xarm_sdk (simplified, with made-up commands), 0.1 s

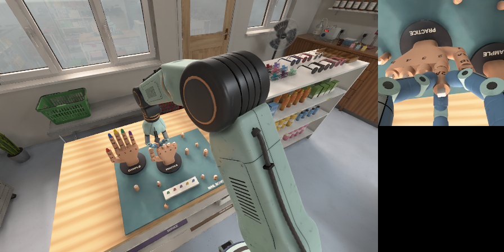R 509 104 189, -1 0 -100, 62 79 0, 12, tips 0 -13 145, 12 7 145, -13 7 145. Base. Camera 47 173 711, 66 -32 -68, -44 -90 0
arm.set_servo_cartesian([509.4, 103.7, 189.0, -179.8, -0.4, 142.0])
arm.set_gripper_position(73)
arm.move_thumb(0.0, -12.9, 144.9)
arm.move_index(12.3, 7.1, 145.1)
arm.move_middle(-13.3, 7.3, 144.7)
base.move(0.0, 0.0, 0.0)

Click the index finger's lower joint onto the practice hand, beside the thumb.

arm.set_servo_cartesian([510.4, 103.1, 190.3, -179.8, -0.4, 142.1])
arm.set_gripper_position(44)
arm.move_thumb(0.0, 3.1, 137.0)
arm.move_index(-7.6, -4.8, 132.2)
arm.move_middle(6.7, -3.7, 132.8)
